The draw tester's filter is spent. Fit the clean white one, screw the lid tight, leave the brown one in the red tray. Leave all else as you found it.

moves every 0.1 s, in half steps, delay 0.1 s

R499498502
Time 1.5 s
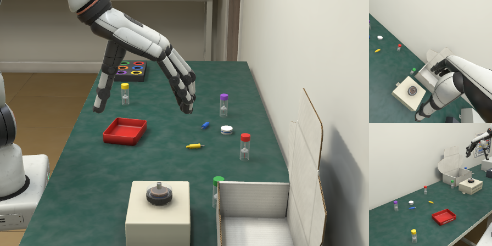C524 R483594490500600500598500517136t521485675i530648677m506649678r482650673l460647646e383553555

hold
Ri501500500m501500500r500485502l500497502
Ri503500500m502500500r501441491l502469509
Ri503500500m503500500r502417458l509424494
Rr503432425l510415454
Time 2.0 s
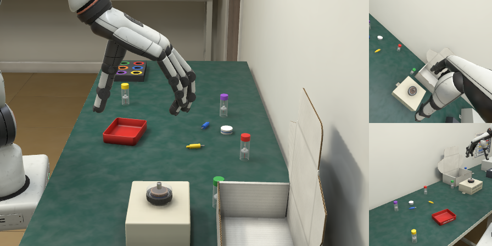C524 R483594490500600500598500517136t521485675i532648677m507649678r483605669l462624654e383553555

Rr502471436l506448436
Rr501495468l501487452
Rl500501483
Ri501498501r501500497l501502492
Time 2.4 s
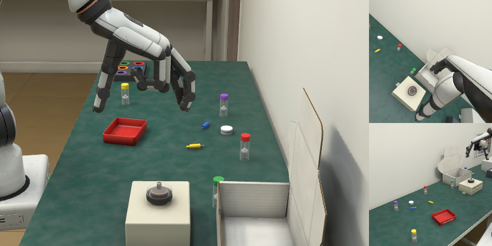C524 R483594490500600500599500517136t521484675i533648677m509649678r485557596l469554590e383553555

R500508500t500506501i501491501m500494500l501501495
R502520501500502500500t500511502i500486501m500488500
R503528503501504498500t500512501i500489500m500488500
R503528505t500512500i500490500m500488500
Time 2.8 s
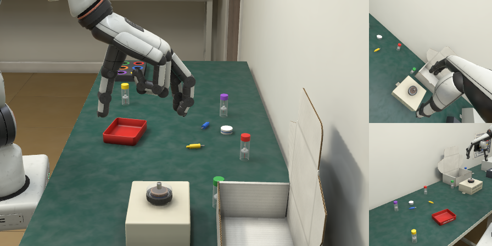C524 R483597490500600500599500516124t521493677i533636678m509640678r486557594l470555585e383553555

R503530505499502498500t500510500i500489500m500488500
R505538504498504499500t500511500i500489500m500488500
R507544504500506500500t500511500i500490500m500488500
R507550504501506498500t500510500i500489500m500488500
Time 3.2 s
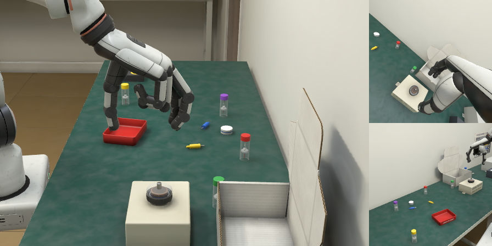C524 R484605491501600500599499514095t522507677i534622678m509625678r486557594l470555585e382552557

R505548506t500510500i500490500m500488500
R505546506499504498500t500510500i500496500m500495500
R505544504499504498500t500499500i500499500
R505540504499504498500t500506499i500494499m500495499r500500498l500500498
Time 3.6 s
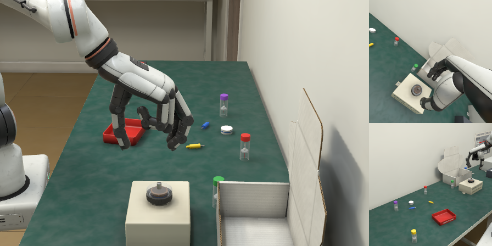C524 R486616492502600500599498510072t522520677i534613678m509613678r486557594l470555585e381552558

R505536504499504498500t500501500i500498500m500498500r499500500l501500500
R503534503501504498500t500506500i500497500m500497500
R501528502t500501500i500502500m500501500r500500501l500500501
R501520502499502498500
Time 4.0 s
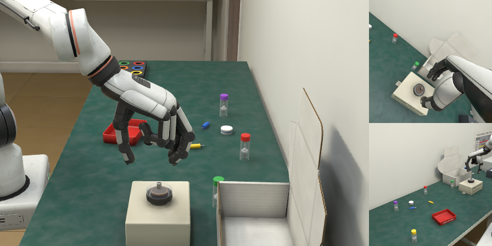C524 R487623492503600501600497507067t522522677i534610678m509610678r486557593l470555584e381552558

R501514502t500499500
R499512502
R499510502
R499506502
